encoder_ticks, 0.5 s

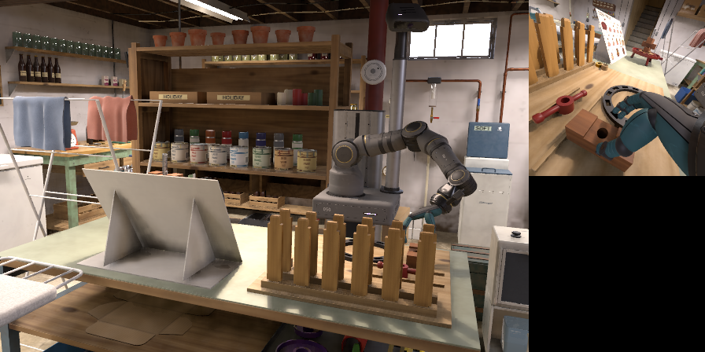R joints -87 69 -57 76 8 67 146, 460 285 75, 50 -1 -86, -2 -100 0, 54, tips 13 6 104, 20 73 105, 5 73 105. Torso joints 584. Base. Camera 1757 325 461, -92 -36 -17, -37 93 1
1060,2833,1399,2913,2142,2816,3711,54,13,6,104,20,73,105,5,73,105,584,0,0,2048

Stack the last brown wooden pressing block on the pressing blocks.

1074,2879,1424,2899,2157,2788,3735,40,13,13,104,20,65,105,5,65,105,584,0,0,2048
